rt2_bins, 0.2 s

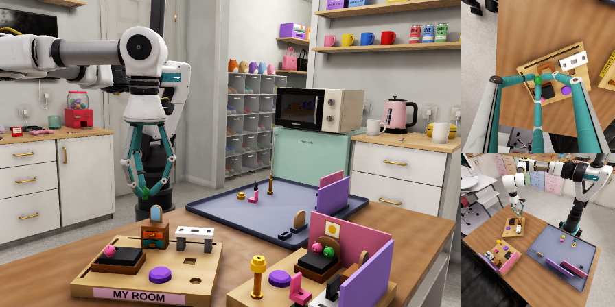R 523 -416 145, 0 0 -100, 96 -27 0, 15, tips 0 -14 199, 11 6 199, -13 7 199. Base. Camera 1124 -841 374, -64 74 -20, 75 66 3

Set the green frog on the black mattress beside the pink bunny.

0 134 110 127 127 126 98 255 128 128 128 128 128 128 128 128 128 128 128 128
